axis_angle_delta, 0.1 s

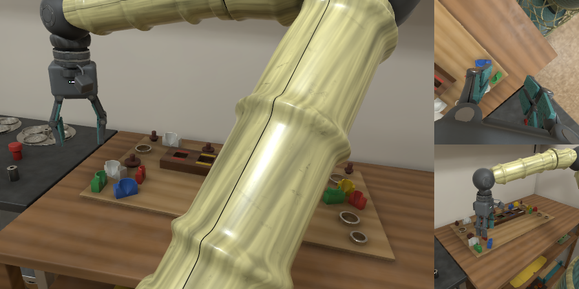R 559 54 186, 0 1 -100, -48 88 1, 65. Base. Camera 15 -314 461, 90 13 -42, 18 -98 7

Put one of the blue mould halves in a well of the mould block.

position: 2.2 -3.7 -3.1; rotation: -0.06 0.02 1.00 7.5
base: 0.0 0.0 0.0
